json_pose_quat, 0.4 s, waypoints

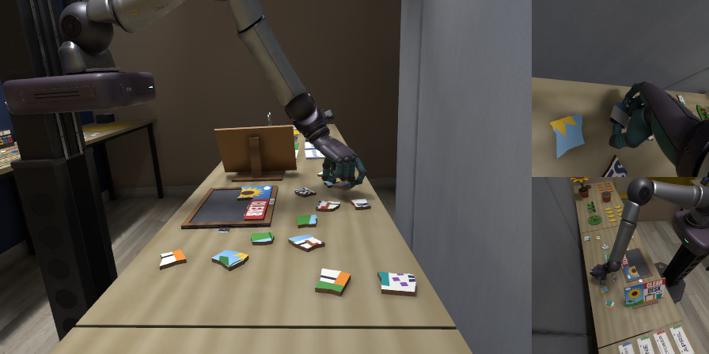R 658 37 26, 1 0 -100, 83 -56 1, 27, tips 16 18 107, 16 75 108, 6 44 68, -10 40 61, -21 40 55. Base. Camera 580 -870 319, -13 95 -27, 99 11 -7
{"arm": {"position": [0.658, 0.037, 0.026], "rotation": [0.004, 0.882, 0.471, 0.004], "gripper": 0.027, "thumb": [0.016, 0.018, 0.107], "index": [0.016, 0.075, 0.108], "middle": [0.006, 0.044, 0.068], "ring": [-0.010, 0.040, 0.061], "little": [-0.021, 0.040, 0.055]}, "base": [0.000, 0.000, 0.000]}

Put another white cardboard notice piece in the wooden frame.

{"arm": {"position": [0.573, 0.018, 0.032], "rotation": [0.000, 0.655, 0.755, 0.002], "gripper": 0.012, "thumb": [0.016, 0.026, 0.105], "index": [0.017, 0.067, 0.106], "middle": [0.006, 0.044, 0.064], "ring": [-0.010, 0.041, 0.057], "little": [-0.021, 0.040, 0.052]}}
